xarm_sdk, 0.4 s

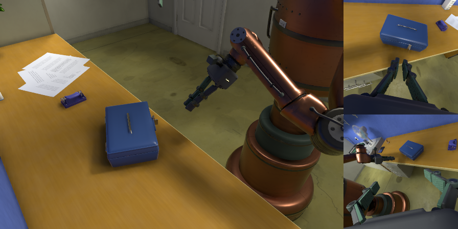R 593 -127 363, -4 80 -61, 95 -15 -26, 138. L 513 276 133, 64 20 -74, 28 -96 -1, 13. Camera 524 958 653, 6 -76 -64, -100 -8 0
right.set_servo_cartesian([592.8, -127.4, 362.7, -156.9, -48.8, 63.0])
right.set_gripper_position(850)
left.set_servo_cartesian([513.1, 275.8, 133.0, -178.9, -42.2, 15.4])
left.set_gripper_position(80)

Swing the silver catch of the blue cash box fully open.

right.set_servo_cartesian([593.1, -127.2, 362.6, -156.8, -48.9, 63.0])
left.set_servo_cartesian([530.6, 254.9, 111.4, -179.6, -48.1, 15.6])
